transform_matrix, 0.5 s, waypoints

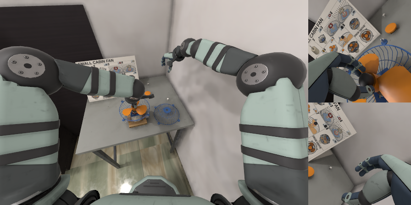R 699 -58 300, 19 9 -98, 84 49 21, 48, tips 13 8 105, 20 69 105, 5 69 105, -9 34 55. L 525 129 159, 1 1 -100, -88 -47 -2, 30, tips 13 -18 105, 20 -61 105, 5 -61 105, -8 -34 55. Base. Camera 134 2 621, 66 1 -75, 2 -100 0
right matrix: -0.502 0.843 0.193 0.699 0.865 0.494 0.091 -0.058 -0.019 0.213 -0.977 0.300; gripper: 0.048; thumb: 0.013 0.008 0.105; index: 0.020 0.069 0.105; middle: 0.005 0.069 0.105; ring: -0.009 0.034 0.055
left matrix: 0.468 -0.883 0.012 0.525 -0.884 -0.468 0.011 0.129 -0.004 -0.016 -1.000 0.159; gripper: 0.030; thumb: 0.013 -0.018 0.105; index: 0.020 -0.061 0.105; middle: 0.005 -0.061 0.105; ring: -0.008 -0.034 0.055
base: 0.000 0.000 0.000

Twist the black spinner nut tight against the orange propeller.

right matrix: -0.502 0.843 0.193 0.699 0.865 0.494 0.090 -0.058 -0.020 0.212 -0.977 0.300; gripper: 0.049
left matrix: 0.469 -0.883 0.012 0.525 -0.883 -0.468 0.011 0.131 -0.005 -0.016 -1.000 0.158; gripper: 0.020; thumb: 0.012 -0.019 0.105; index: 0.020 -0.051 0.105; middle: 0.005 -0.053 0.105
